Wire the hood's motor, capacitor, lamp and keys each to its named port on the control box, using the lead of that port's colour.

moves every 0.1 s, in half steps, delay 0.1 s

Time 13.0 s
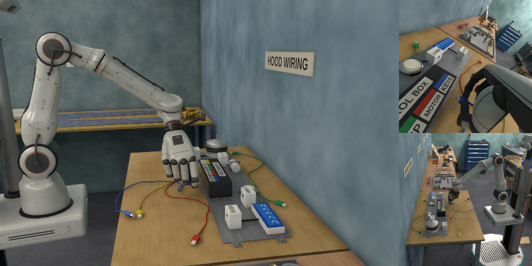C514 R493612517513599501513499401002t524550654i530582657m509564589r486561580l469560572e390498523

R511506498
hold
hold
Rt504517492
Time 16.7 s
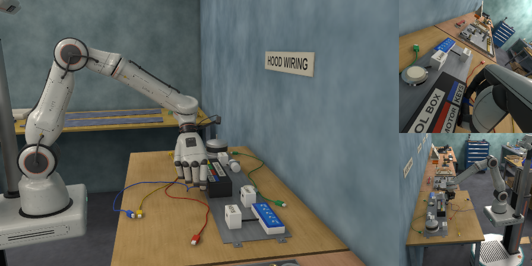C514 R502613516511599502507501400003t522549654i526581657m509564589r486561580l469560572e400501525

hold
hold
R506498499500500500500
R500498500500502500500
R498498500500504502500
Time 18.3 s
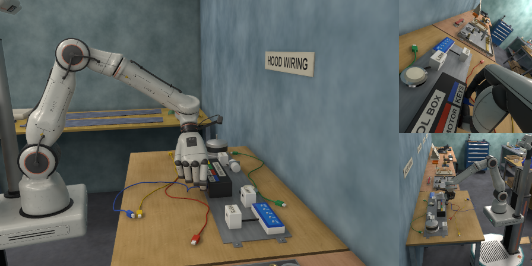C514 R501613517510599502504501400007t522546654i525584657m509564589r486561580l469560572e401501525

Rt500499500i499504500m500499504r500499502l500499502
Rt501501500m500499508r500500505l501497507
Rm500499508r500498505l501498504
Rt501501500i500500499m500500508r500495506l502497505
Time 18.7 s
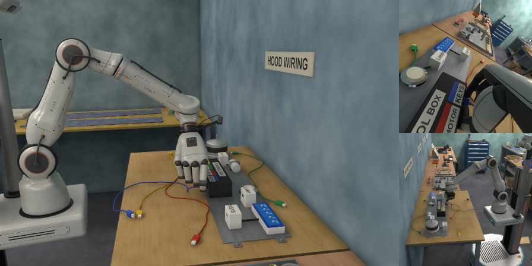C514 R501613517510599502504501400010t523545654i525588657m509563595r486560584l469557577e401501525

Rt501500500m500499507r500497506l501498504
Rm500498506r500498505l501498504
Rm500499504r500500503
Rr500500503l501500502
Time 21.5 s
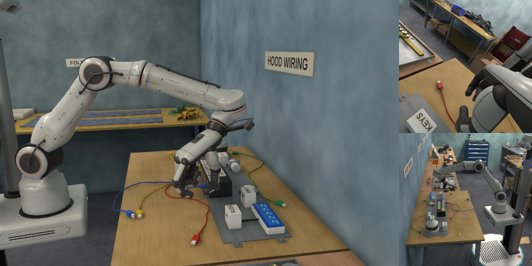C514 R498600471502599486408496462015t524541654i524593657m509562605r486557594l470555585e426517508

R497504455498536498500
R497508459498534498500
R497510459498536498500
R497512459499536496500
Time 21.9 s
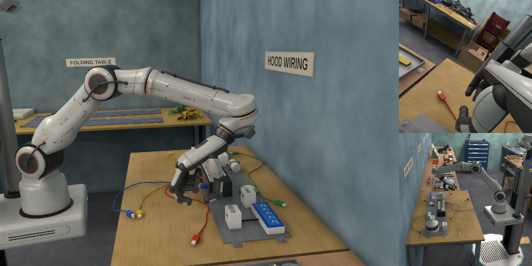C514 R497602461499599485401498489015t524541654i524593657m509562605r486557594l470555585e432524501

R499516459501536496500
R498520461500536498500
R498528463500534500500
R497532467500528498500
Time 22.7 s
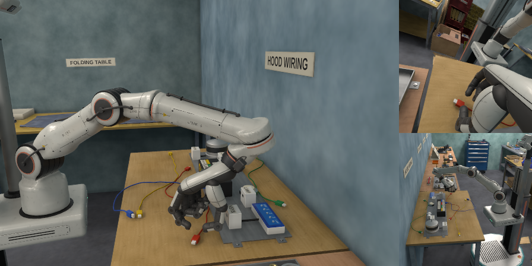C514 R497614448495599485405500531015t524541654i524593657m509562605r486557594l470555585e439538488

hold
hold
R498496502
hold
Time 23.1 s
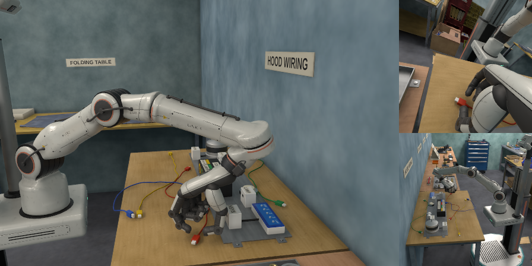C514 R497615448495599486405500531015t524541654i524593657m509562605r486557594l470555585e439538488

hold
R495496503
hold
hold
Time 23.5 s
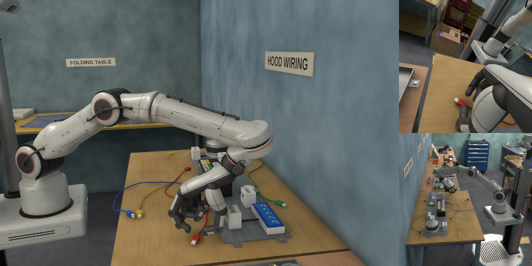C514 R497614448495599486405500531015t524541654i524593657m509562605r486557594l470555585e438537489

hold
R496504501
R491512503502500498500
R494516501
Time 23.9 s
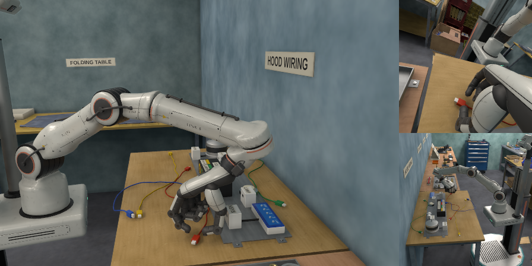C514 R496616448496599486405500531015t524541654i524593657m509562605r486557594l470555585e438537489

R496516499
R498514502
R496510501
hold
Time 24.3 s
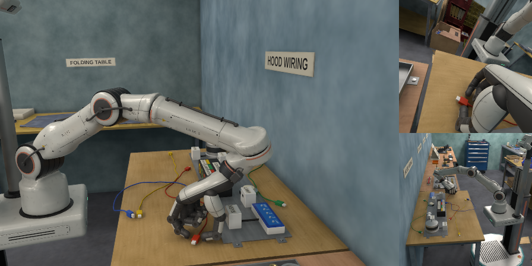C514 R496619448496599487405500531015t524541654i524593657m509562605r486557594l470555585e438537488

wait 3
Rt500503500i500497500
Rt500505500i500495500
hold
Ri500495500
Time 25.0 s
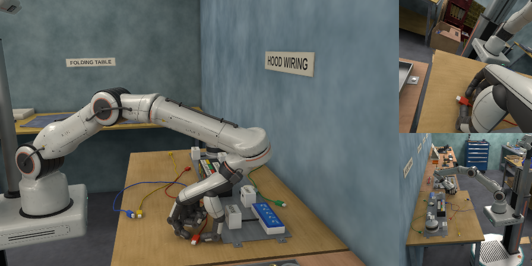C514 R496620448496599487405500531009t524545654i525589656m509561605r486557594l470555585e438537488

Ri500495500
Rt500502500i500495500
Rt500503500i500495500
Rt500503500i500495500
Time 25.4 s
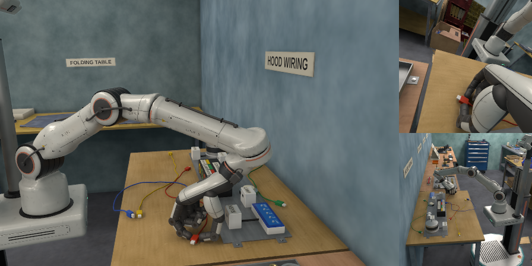C514 R496620448496599487405500531005t524547654i525584657m509561605r486557594l470555585e438537488

Rt501500500i500499499
Rt501502499i501497498m500500497r500501497l501501497
Rm500499495r500500496l501501496
Rt500504499i500496499m500500495r500500496
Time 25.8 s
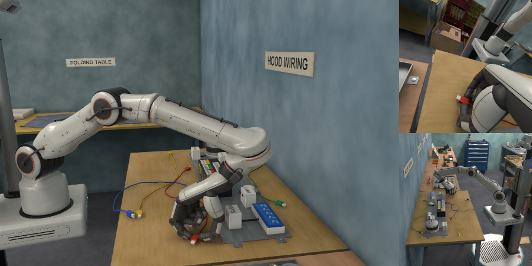C514 R496620448496599487405500531004t524547654i526583656m509562603r486558592l470556583e438537488

Ri500496499m500500495r500500496l501501496
Rm500500495r500500496
Rm500500496r500501496l500501497
Rm500500496r500501496l500501497
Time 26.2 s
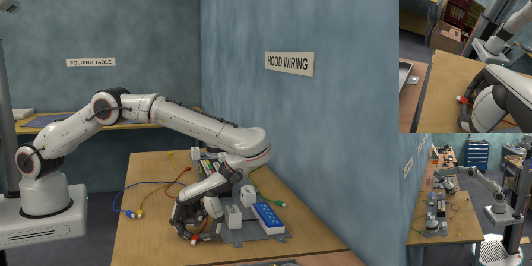C514 R496620448496599487405500531003t524548654i526582657m509561596r486557586l470557578e438537488

hold
R498500500m500501497r499501497l500501497
hold
hold
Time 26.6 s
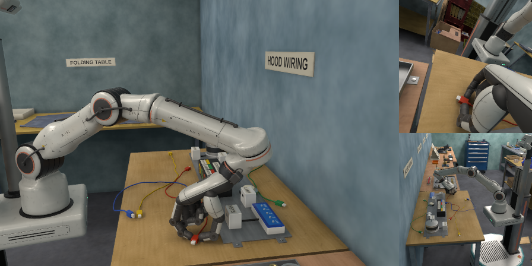C514 R496620448496599487405500531003t524548654i526582657m509562592r486559582l469559574e438537488

R498488502500498500500t501508497i501492496m500501501r500501500l500499501
R497472508t502514494i503487493r500501501
R495458528500490500500t502518491i503483490m500501500r500501499l501500500
R492452549500482502500t502518492m500501498r500501498l501501498
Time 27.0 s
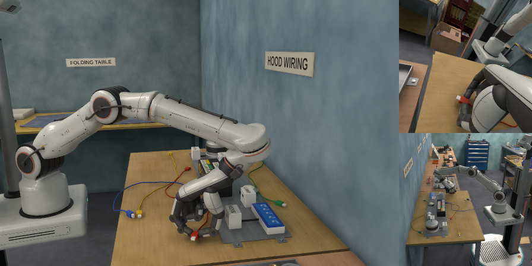C514 R496615450496599487404500528003t524549654i526582656m509563592r486560582l469558575e437534490

R490452573500474502500i504482491m500501497r500501498
R487460589501470504500t503518492r500501498l500501499
R484472597501468506500i503482490
R483484601501464508500
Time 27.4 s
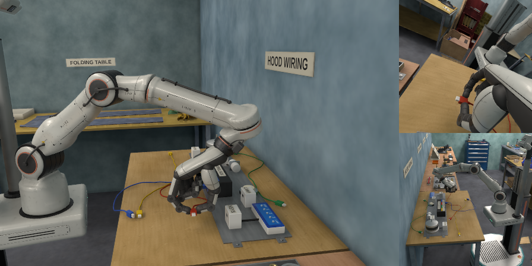C514 R494607468497599486400498506002t524549654i529581657m509564590r486561580l469559573e431523502

R485492601501464508500
R485496599503466509500
R484498595503466507500
R484498593501464506500
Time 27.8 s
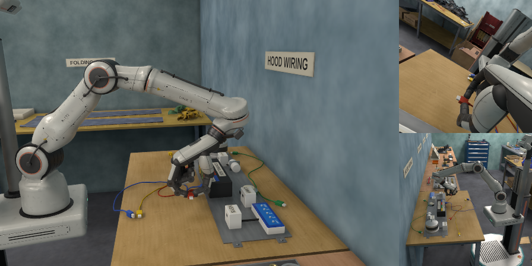C514 R491606490496599486403493478003t524549655i526581657m509564589r486561580l469559573e426516514

R486498593501466506500
R486498593501466504500
R487498591502464502500
R484496593502464502500
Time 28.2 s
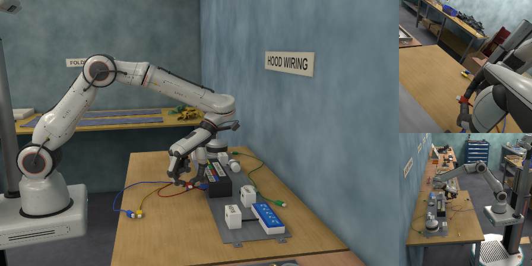C514 R488606510497599485413490452003t524549655i526581657m509564589r486561580l469559573e421513525

R485498591502466502500
R487498589502466500500
R487498589504464501500
R484498593504464501500
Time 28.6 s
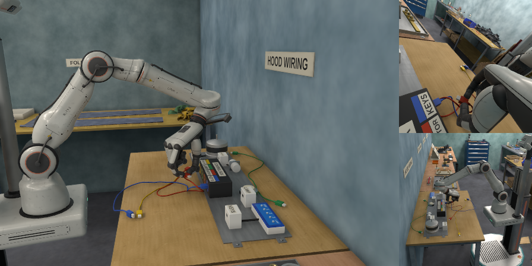C514 R485606531500599485429489430003t524549655i526581657m509564589r486561580l469559573e415510534

R486498593502466498500
R486498595502464498500
R486500593504464499500
R486498593504466499500
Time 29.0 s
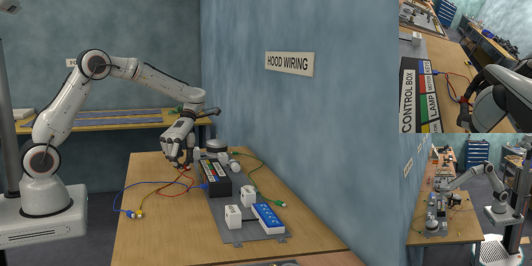C514 R483606552505599486451490413003t524549655i526581657m509564589r486561580l469559573e410509542

R486498595505466497500
R486498595507466497500
R483498599507466497500
R485498599507466497500
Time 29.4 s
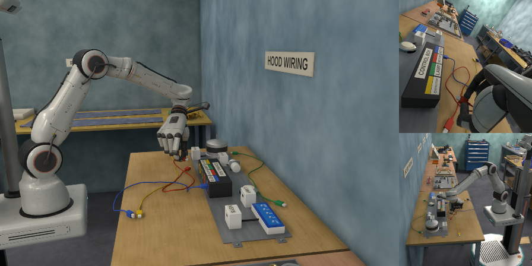C514 R480606574509599490475493403003t524549655i526581657m509564589r486561580l469559573e405510550

R485498599507466495500
R488500597507468495500
R488506597507470497500
R489512591507472497500
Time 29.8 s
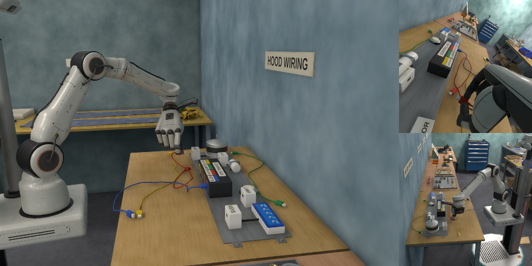C514 R477607597513599496499496400003t524549655i526581657m509564589r486561580l469559573e402512558

R495520578506474499500
R500528561504480501500
R512524538502488500500
R519516517
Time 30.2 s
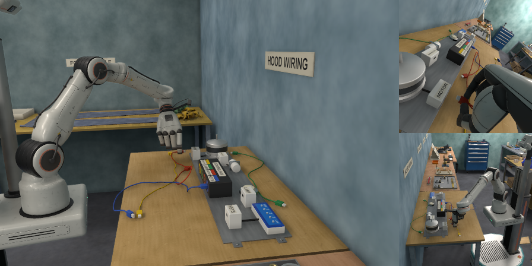C514 R477612612514599499514497401003t524549655i526581657m509564589r486561580l469559573e402517565

R516506503
hold
hold
R499498496502500498500
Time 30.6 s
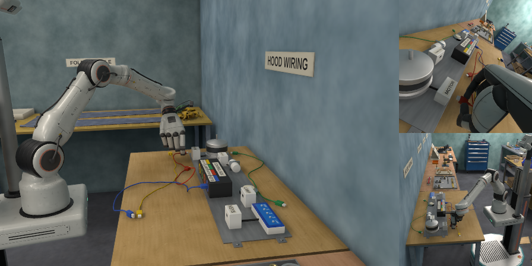C514 R479613613514599500515498401003t524549655i526581657m509564589r486561580l469559573e403519566

R500498498
hold
R501498496
R507498495
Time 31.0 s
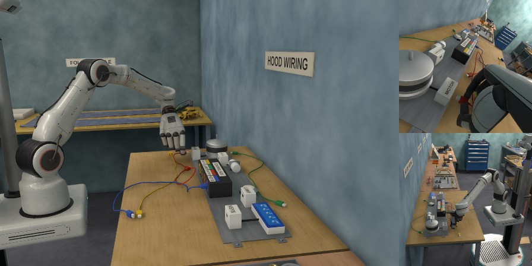C514 R480613613514599500515498401003t524549655i526581657m509564589r486561580l469559573e403518565

R515496494500502502500
R515498496
R510498500
R506498501
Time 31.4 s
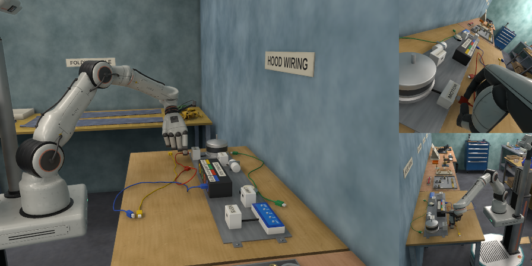C514 R483613612513599500514498401003t524549655i526581657m509564589r486561580l469559573e405520566

R506498499
R507498497500502498500
R504498499
R506498499500504500500
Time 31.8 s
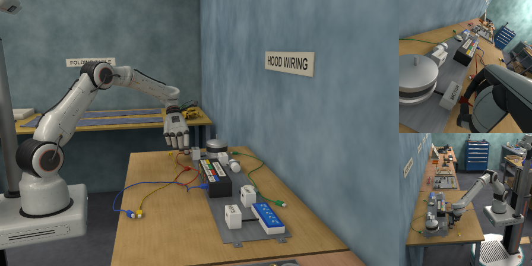C514 R484613613514599500513498401003t524549655i526581657m509564589r486561580l469559573e406521567

R506498499
R506498499502502500500
hold
hold
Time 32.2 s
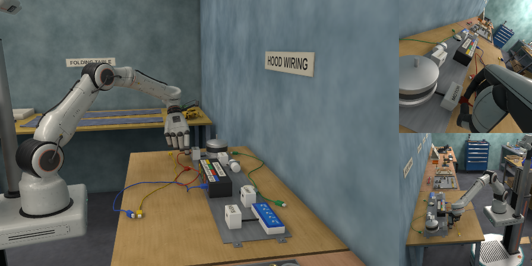C514 R485613613514599500511499401003t524549655i526582657m509564589r486561580l469559573e407522567

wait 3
R504498499500502500500
R508498499500506500500
R512500500
R516500501
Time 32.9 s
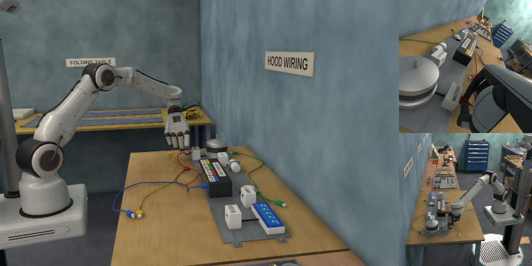C514 R485613613514599500508499400003t523549654i526582657m509564589r486561580l469559573e408523568

R516498501
R516498501
hold
hold
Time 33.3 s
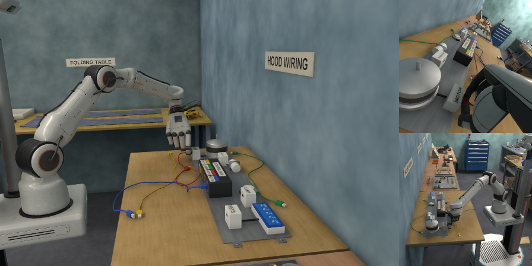C514 R486613613513599500507499400003t522549654i525582657m509564589r486561580l469559573e409524568

R506498499500496500500
R500498498
R498498498500496500500
R496498497500496500500
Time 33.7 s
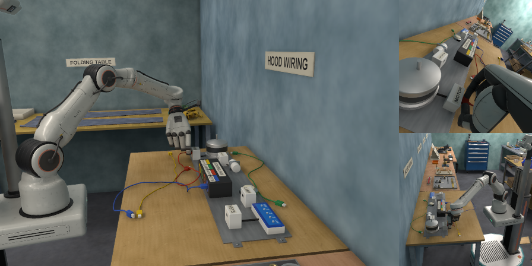C514 R486613613514599500509499400003t523549654i526582657m509564589r486561580l469559573e408523568

hold
hold
Rt502514494i503486493
Rt501505498i501495498
Rt500499500i499500500
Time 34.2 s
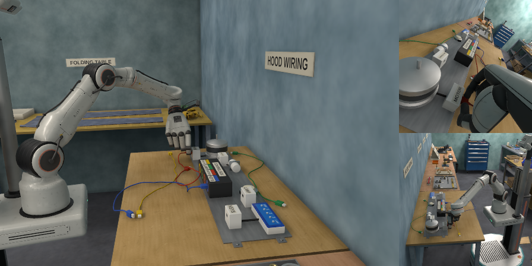C514 R486613613514599500510498401003t524549654i526582657m509564589r486561580l469559573e407522567

Rt500498500i499501500
Rt500498500i500502500
Rt500498500i500502500
Rt500496500i500503500
Rt500497500
Rt501500500i500503499m500498506r500499502l501498503
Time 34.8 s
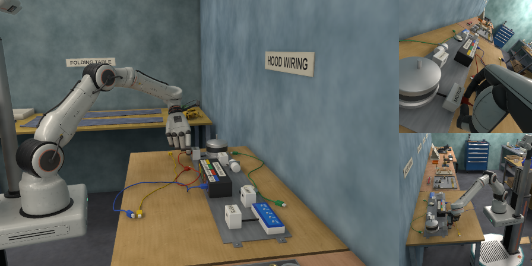C514 R486613613514599500511498401010t523544654i525586658m509564589r486561580l469559573e407522567

Rm500499508r500497509l500498504
Rm499500508l501497508
Rm499500508r500499504
Rm500499507r500500503l500500504
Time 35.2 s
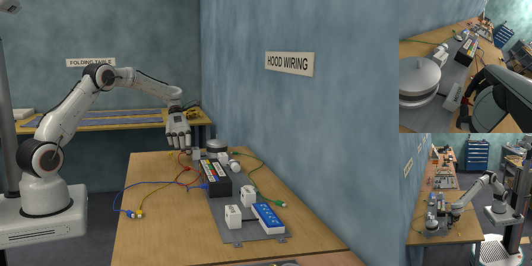C514 R486613613514599500511498401010t524545654i525589657m509563598r486558588l469556579e407522567

Rm500500503r500500503l500500503
Rm500500503
Rr500500503l501500502
Rr500500503l501500502
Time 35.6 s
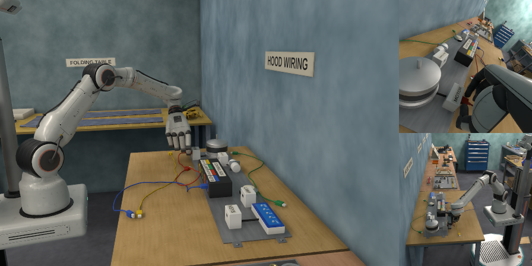C514 R486613613514599500511498401009t524545654i525589657m509562605r486558592l469556583e407522567

R499498496
R499498494
hold
hold
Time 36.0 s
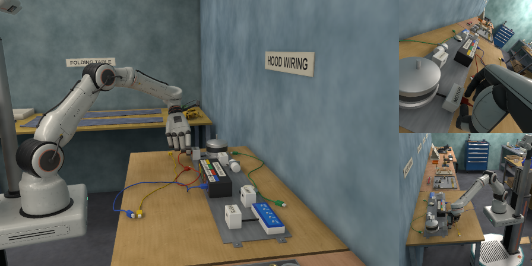C514 R486613612514599500511498401009t524545654i525589657m509562605r486558594l470556585e407522567

hold
R494488497
R490476496t500503499i500496499m500500499r500500499l500500498
R489468494500498500500t501508497i501492497m500499495r500500496l500500496
R491466490500496500500t501511496i501489495l501500496
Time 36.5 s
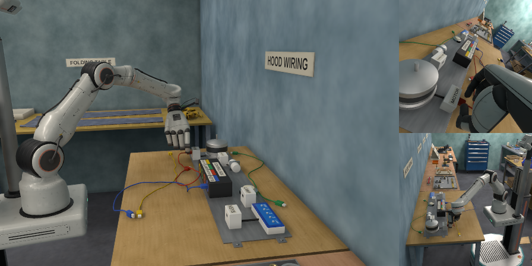C514 R485609612514599500511498401004t525548653i526585655m509562603r486558592l470556583e406520566

R492464472500488502500t500499501i500501501m500500502r500500502l500500502
R492464452498480502500m500500503r500500503l500500503
R492470430498472502500i499505503m500500503
R490478415497466504500m500501502
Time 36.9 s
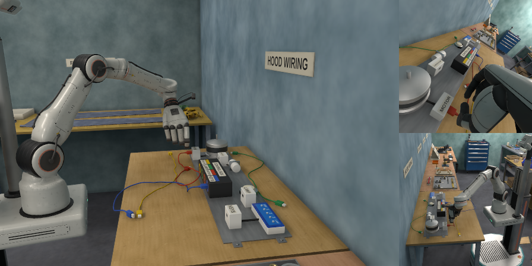C514 R483602603513599501526498403004t525548654i526585656m509561604r486557593l470556584e399510556

R488488403499464504500
R487496396499464504500
R487506396500468502500
R488516401500470502500
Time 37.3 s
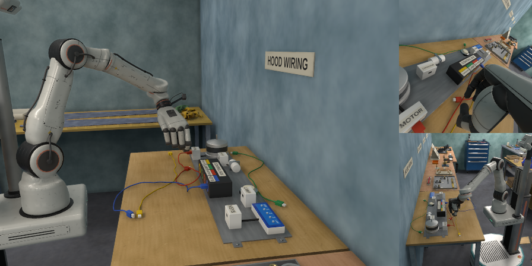C514 R481602581510599504551499414005t524547654i525586657m509562605r486557593l470556584e387499536

R491536421499478504500
R497548447499486504500
R501548472498492502500
R503534492
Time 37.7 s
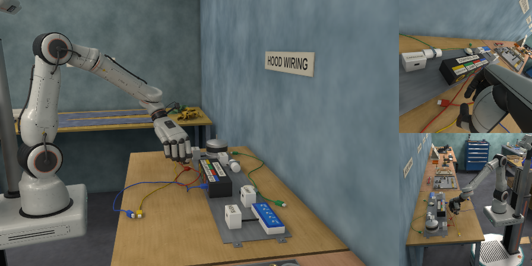C514 R480611569506600506562501422005t524547654i525586657m509562605r486557593l470556584e383497530

R502518498
hold
hold
hold
R502508498
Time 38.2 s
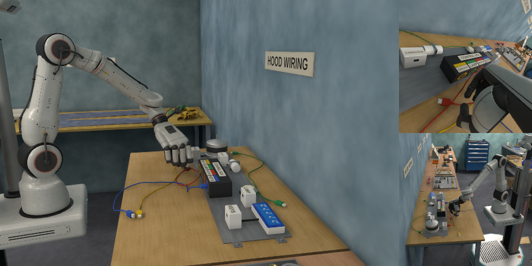C514 R480613569507600505562500421005t524547654i525586657m509562605r486557593l470556584e384497531

R505518497
R503522496
R498520498
R498518498
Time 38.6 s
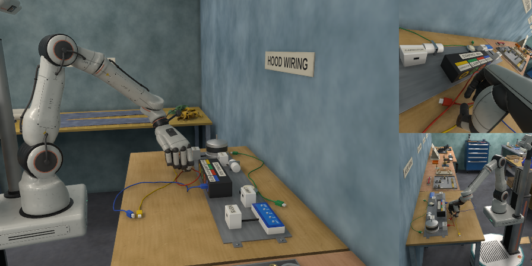C514 R481617569507600505562500421005t524547654i525586657m509562605r486557593l470556584e387498533

R498514498
hold
hold
Rt500503500i500497500
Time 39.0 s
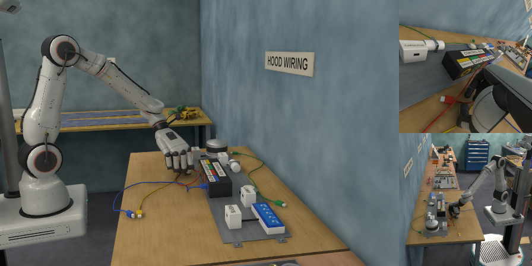C514 R481620569507600505562500421005t524547654i525586656m509562605r486557593l470556584e387498533

Rt500506500i500495500
hold
Ri501495500
Rt500502500i501495500
Rt500503500i501495500
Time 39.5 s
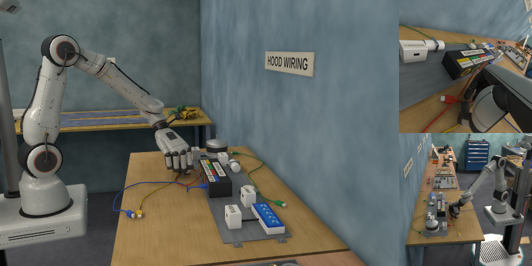C514 R481620569507600505562500421000t525553654i526580657m509562605r486557593l470556584e387498533

Rt500503500i500495500
Rt500504500i500495500
Rt500504500i500495500
Rt500504500i501495499
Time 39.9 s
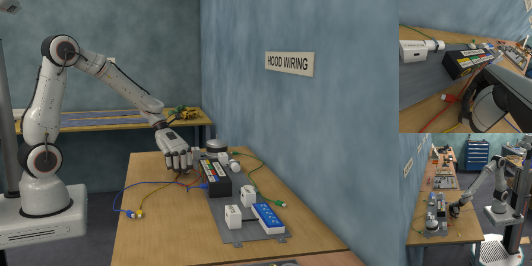C514 R481620569507600505562500421000t525556655i526575657m509562605r486557593l470556584e387498533

Rt500501499i500498499
Rt500504497i501495497m500500497r500500498l501500498
Rt500505497m500499495r500500496l501500496
Rt500507497i501493497r500500496
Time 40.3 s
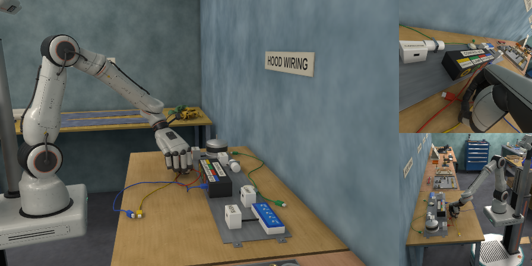C514 R481620569507600505562500421000t525556655i526575657m509562604r486557592l470556583e387498533

R500496500t501512494i502488493m500500495r499500496l500500496
R498490498t503518490i504483489m500500495r499500496l500501497
R497486495t503519489i504482488m500500496r500501496l501501497
R495486491m500500496r500501496l501501497
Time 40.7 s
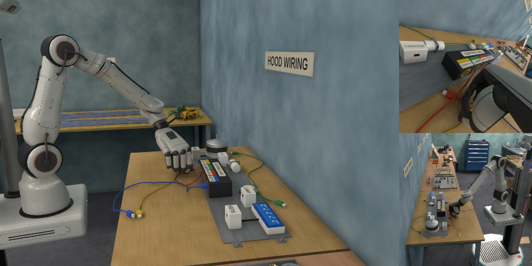C514 R480618569507600505562500421000t525557655i526574657m509562597r486557587l470557578e386498532

R491488482m500500496r500501496l500501497
R484490475m500500496r500501496l500501497
R475490469m500501496l500501497
R473494469r499502498l500501498
